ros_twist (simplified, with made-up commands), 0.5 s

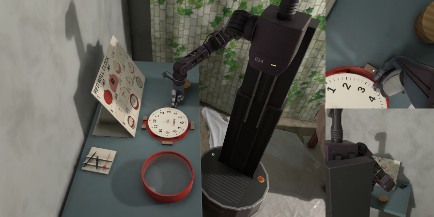R 239 -371 36, 78 29 -55, -52 -18 -84, 4, tips 13 32 103, 21 49 106, 4 50 105, -9 36 47, -18 35 43. Base. Camera 1151 167 1092, -58 -39 -72, -56 83 1

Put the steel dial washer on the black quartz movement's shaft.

twist: {linear: {x: -0.012, y: -0.005, z: 0.008}, angular: {x: 0.00, y: 0.00, z: 0.00}}
gripper: {position: 0.006}
thumb: {thumb_x: 0.001, thumb_y: -0.006, thumb_z: 0.001}
index: {index_x: 0.000, index_y: 0.000, index_z: 0.000}
middle: {middle_x: 0.003, middle_y: -0.005, middle_z: -0.001}
ring: {ring_x: 0.001, ring_y: -0.003, ring_z: 0.010}
little: {little_x: 0.000, little_y: -0.003, little_z: 0.008}
cmd_vel: {linear: {x: 0.000, y: 0.000}, angular: {z: 0.000}}
